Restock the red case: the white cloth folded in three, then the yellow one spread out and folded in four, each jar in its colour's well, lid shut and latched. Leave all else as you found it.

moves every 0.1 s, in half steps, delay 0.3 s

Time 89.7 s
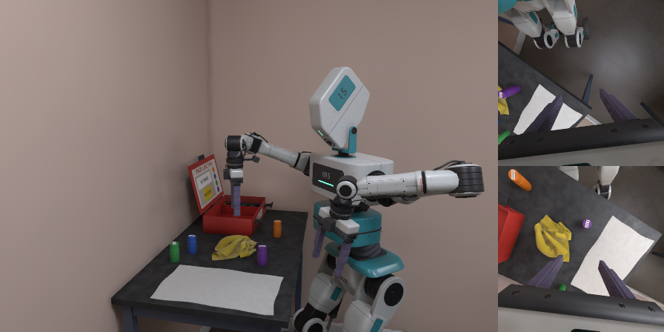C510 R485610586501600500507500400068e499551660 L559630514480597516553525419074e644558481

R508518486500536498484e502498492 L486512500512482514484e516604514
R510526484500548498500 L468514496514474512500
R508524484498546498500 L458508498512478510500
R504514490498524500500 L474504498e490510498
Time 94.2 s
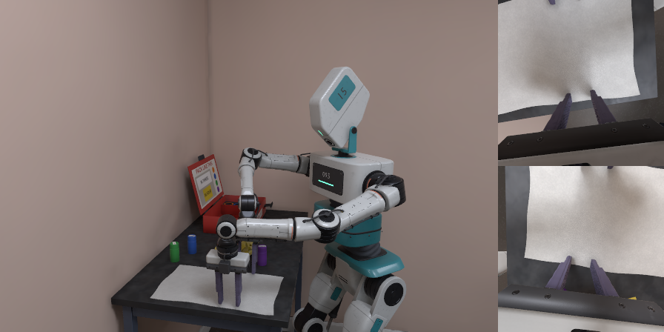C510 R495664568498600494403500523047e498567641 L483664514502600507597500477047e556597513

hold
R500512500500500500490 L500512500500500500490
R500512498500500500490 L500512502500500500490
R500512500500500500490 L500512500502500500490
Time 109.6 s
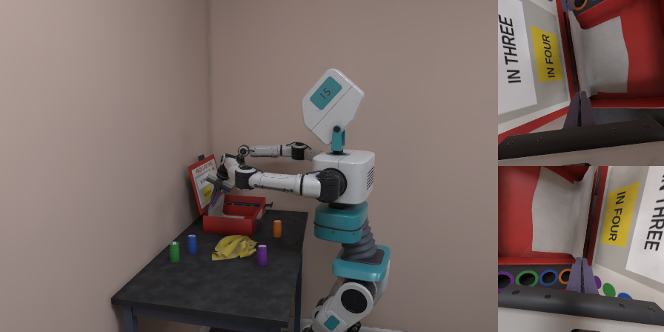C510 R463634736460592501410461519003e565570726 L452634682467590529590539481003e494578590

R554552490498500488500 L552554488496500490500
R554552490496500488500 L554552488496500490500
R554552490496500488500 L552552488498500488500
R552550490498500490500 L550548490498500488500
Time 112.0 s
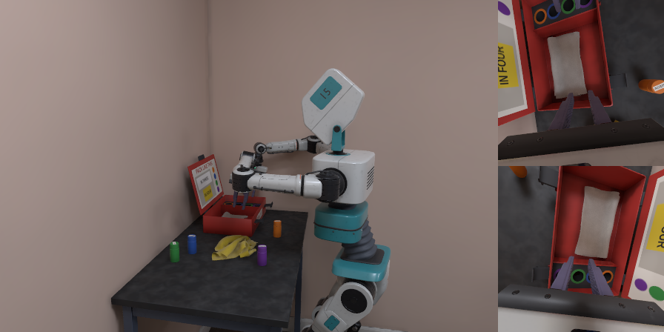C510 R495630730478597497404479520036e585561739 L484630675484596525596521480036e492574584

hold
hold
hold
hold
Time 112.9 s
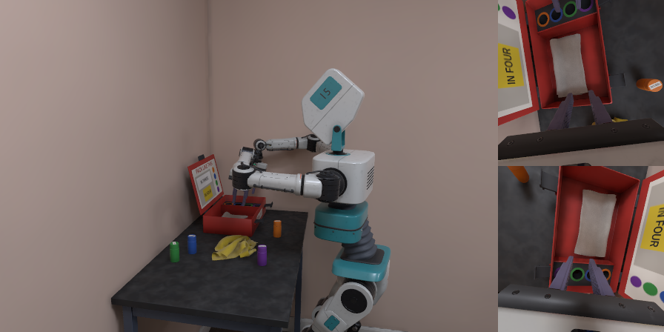C510 R495628727479598497405480524039e584560739 L483628673485596524596520479039e491574581

R503506362484540498500e472484476 L471510402490514494500
R503506362482540500500e468486472 L469510400488514494500
R503508362482540502500e464484466 L469508398488514494500
R503506362482542502500 L469508400488514496500
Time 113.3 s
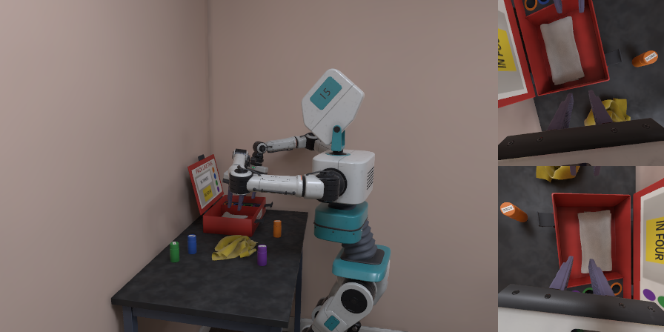C510 R496629702478597493414484548039e579556734 L478629655490598519594515468039e489576566

R503506362482542504500 L469508398488516496500
R501506364482540506500 L469508398486516496500
R501506366484540506500 L469508400486514496500
R501506372484538508500 L471512404488512496500
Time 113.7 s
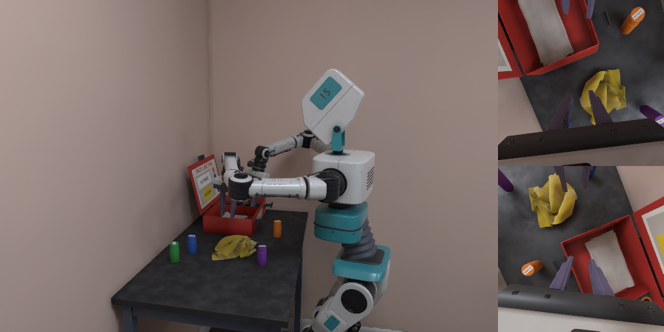C510 R496631671474596488433491574039e570552725 L471631633495599512590509457039e491577550

R501510384486534508500e457478422 L473514412490512496500
R499514416490526506500 L479516438492510498500
R500518450494516504500 L488518462494506500500
R500516478496508502500 L494518484
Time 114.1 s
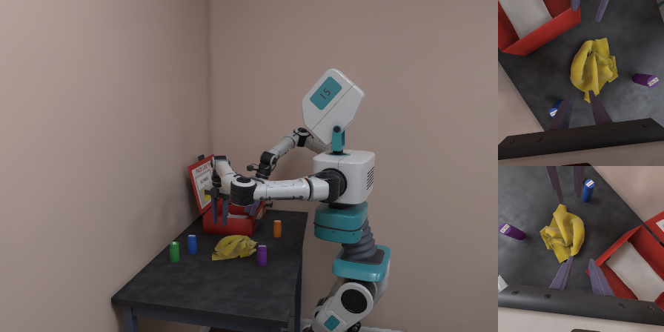C510 R497632643465593487458497591039e559548709 L464634611499600504585502447039e494577539

R500514494 L498512496
R500508500498500500500 L500506500
R500502502
hold
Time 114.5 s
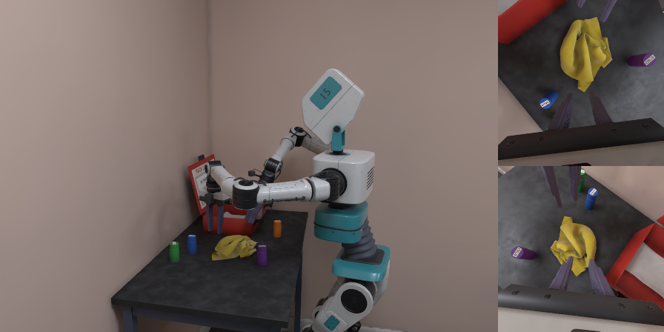C510 R497636633461591487468499595039e556548703 L462637604500600500583500444039e495578536

hold
R504516502504500490500
R510536506508500478500
R518556508512500466500
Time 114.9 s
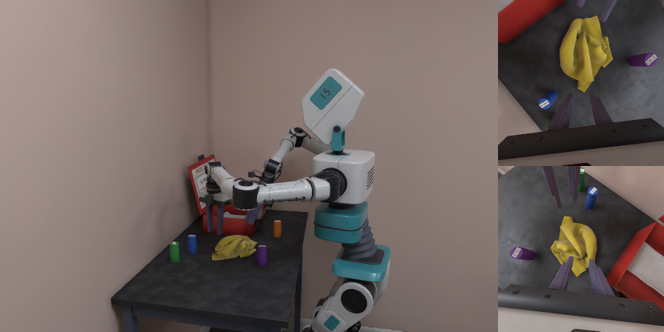C510 R497636633461591487468500595039e556548704 L462638604500600500583500444039e495578536

R524568510516500458500
R524572508514500460500
R520570506510500468500
R512564504506500482500
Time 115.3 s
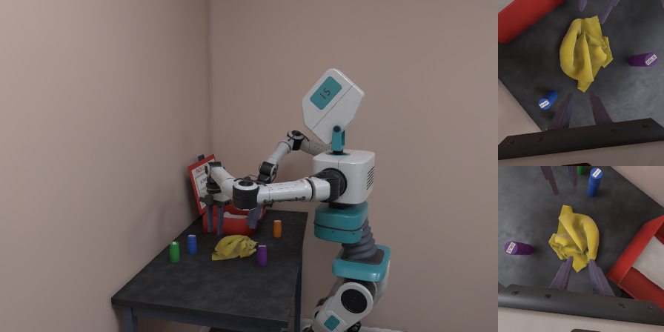C510 R500646634480598493468500595039e550557697 L462638604500600500583500444039e495578536

R504554502
R500538502
R498524500500500500497
R498514500
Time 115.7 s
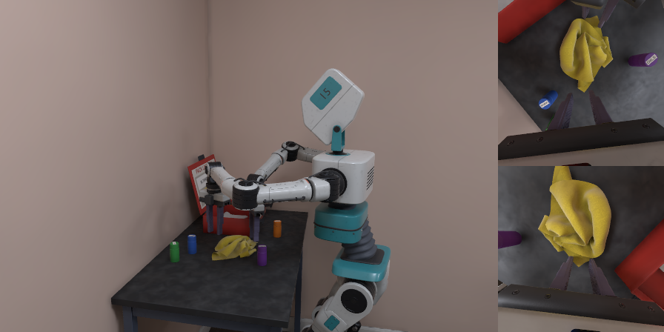C510 R503660636500600500468500595039e546567691 L462638604500600500583500444039e495578536

R500510500500500502490
R498510500
R498508504502500500490
R498510504502500498490
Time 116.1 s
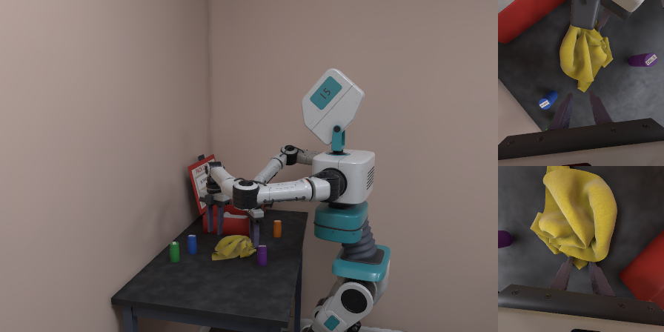C510 R503664636500600499468501595036e546569691 L462638604500600500583500444039e495578536

R502510504502500498490
R502510504502500500490
R502510506502500500494
R502510506502500500494
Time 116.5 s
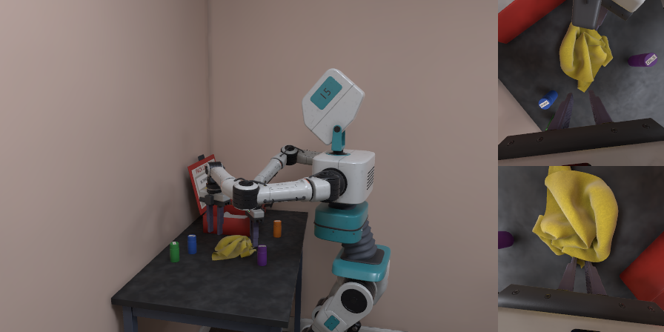C510 R503664635500600499467501595013e546569691 L462638604500600500583500444039e495578536

hold
hold
hold
hold
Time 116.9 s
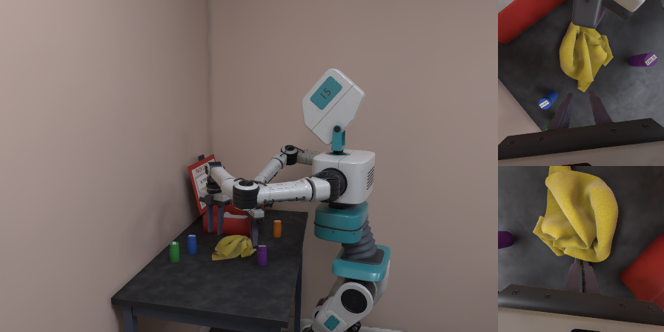C510 R503664635499600499467501594007e546569691 L462638604500600500583500444039e495578536

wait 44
R502504506 L494496488500500500506
R500494506502502498500 L486490474500500500517
R498472504502506500490 L478480458502498500500
R494444500500510504500 L478472446508496500514
R490418502496514510500 L490472452522492500500
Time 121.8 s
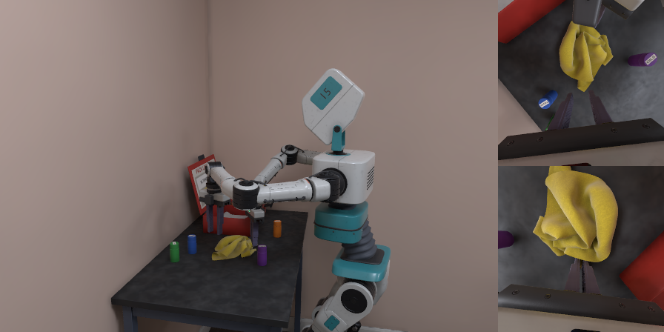C510 R503664636500600499467501595006e546569691 L461637602500600500583500444041e495578535

R486400502494518512500 L504476468536486498504
R484392502494522512500 L518482486550478496500
R484390504496524512500e526434512 L528482498560474495500
R484390504496524512500e530434508 L534480504564474493500
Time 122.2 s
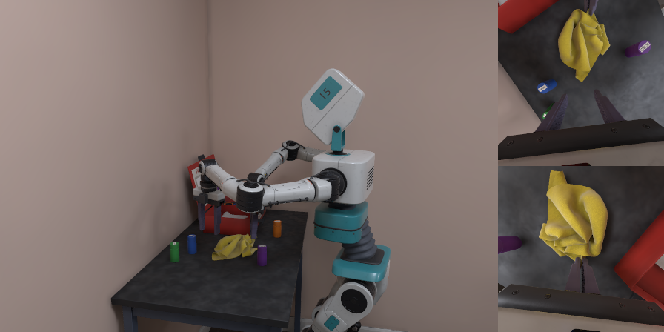C510 R501650636494600498476500597004e549558695 L458632592500599512585507448069e503578521

R484388502494522512500 L536478504566476489500
R482388504492524512500 L536476504568478485500
R480390504492526514500 L536474502568480481500
R480390504490526516500 L536472498568482479500
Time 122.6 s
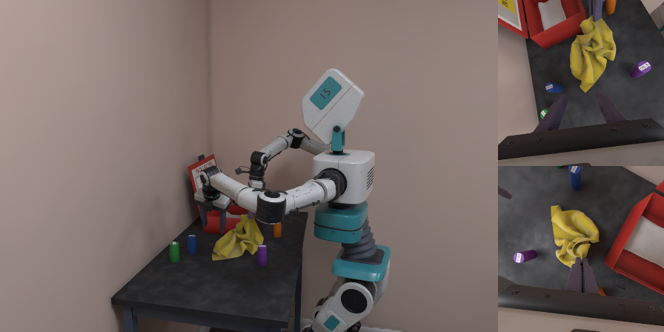C510 R498626637484599496493503600004e555544697 L464627591497584554594521472069e522579501

R480390504488526516500 L534472496566484477500e558492473
R478388506486528514500 L530472494564488477500
R476388504486530514500e532456494 L528472494560492479500
R476390504484532518500 L520478494546494486500
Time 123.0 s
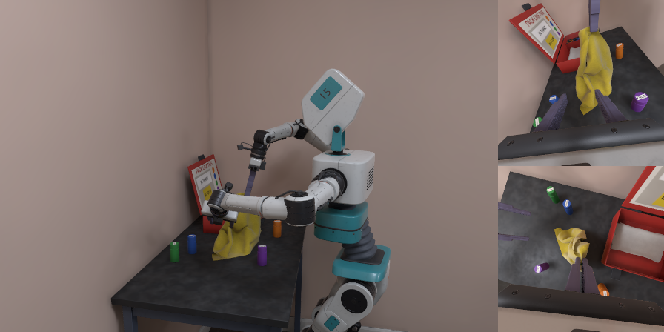C510 R493601637472596493512510599004e563534699 L472621591496548587599515496069e539576492

R474392504480534520500 L514484496530496490500
R468396508474538522500 L506492500516498494500
R464400508470540524500 L502498500
R464412508466542524500
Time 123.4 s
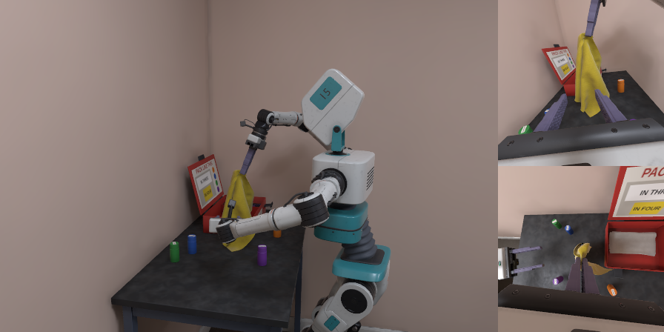C510 R488576638458590490532525592004e569526698 L477616590494513599600502506069e542576491

R466428508464540524500
R466446508464536524500
R470462506464534520500
R478476504472526516500
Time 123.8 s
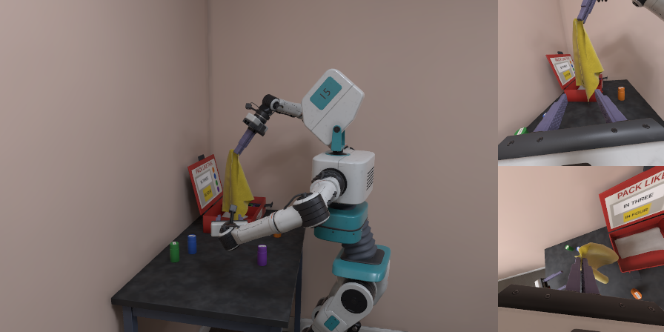C510 R481556640440579486551551569004e576521699 L478616589493508599600500507069e542576491

R486484504482516510500
R492492502
R498498500498502502500
R500502500
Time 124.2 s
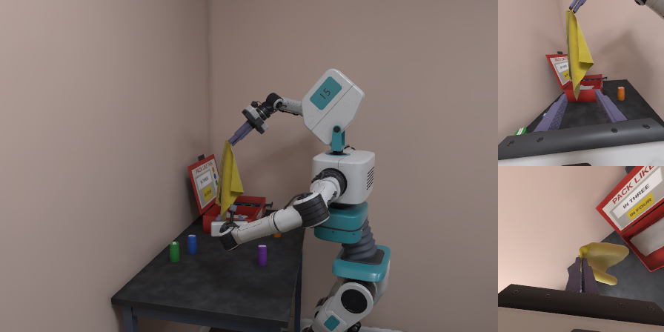C510 R475548641426566484554572543004e579519702 L478616589493508599600500507069e542576491

hold
hold
hold
hold
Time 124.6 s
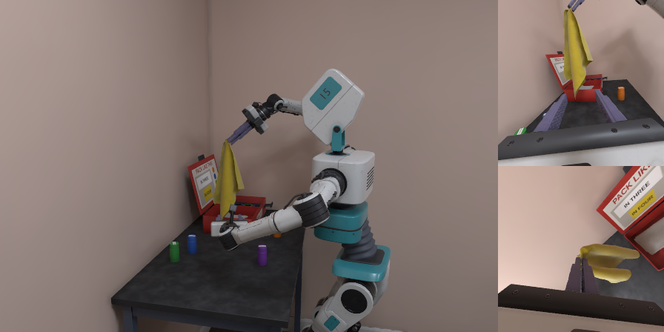C510 R475548642425564484554574541004e580519702 L478616589493508599600500507069e542576491

hold
hold
hold
hold
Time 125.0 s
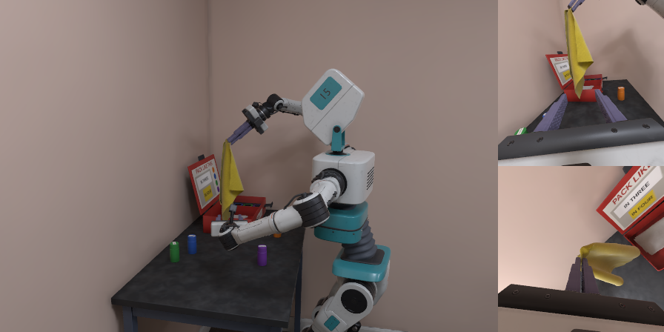C510 R475548642425564484554573541004e580519702 L478616589493508599600500507069e542576491

hold
hold
hold
hold
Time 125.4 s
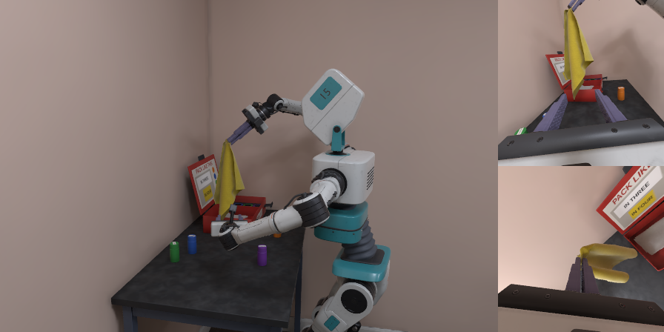C510 R475548642425564484554573541004e580519702 L478616589493508599600500507069e542576491

hold
hold
hold
hold
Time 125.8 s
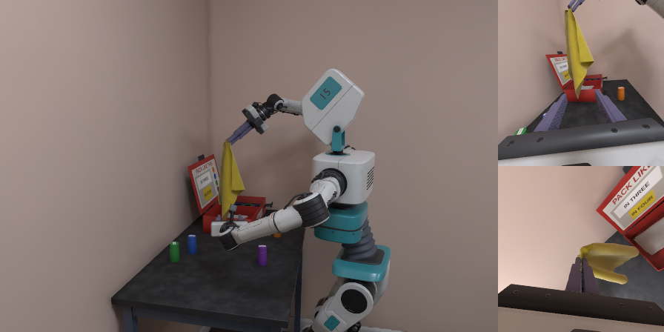C510 R475548642425564484554573541004e580519702 L478616589493508599600500507069e542576491

hold
hold
hold
hold
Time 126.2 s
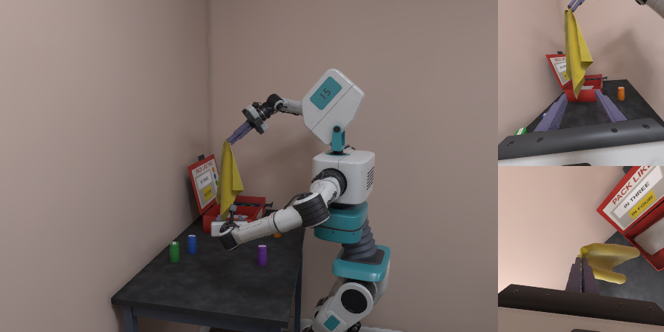C510 R475548642425564484554573541004e580519702 L478616589493508599600500507069e542576491

hold
hold
hold
hold
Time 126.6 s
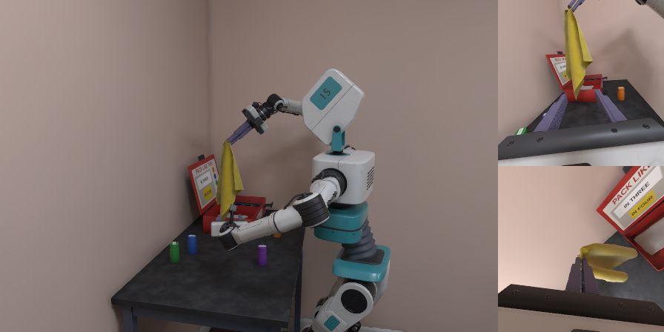C510 R475548642425564484554573541004e580519702 L478616589493508599600500507069e542576491

hold
hold
hold
hold
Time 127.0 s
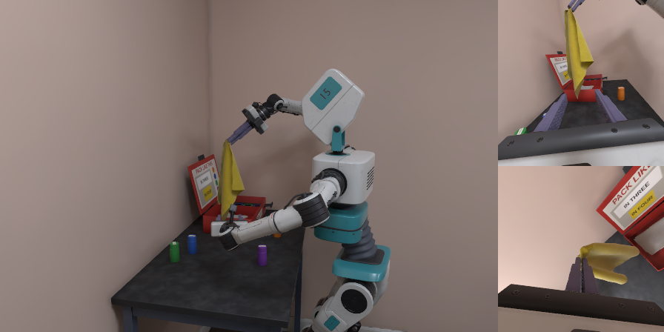C510 R475548642425564484554573541004e580519702 L478616589493508599600500507069e542576491

hold
hold
hold
hold
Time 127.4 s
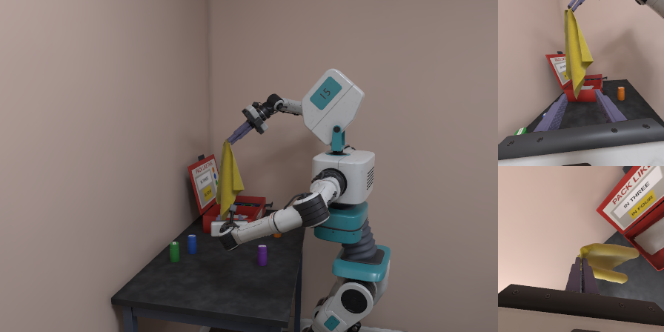C510 R475548642425564484554573541004e580519702 L478616589493508599600500507069e542576491

hold
hold
hold
hold
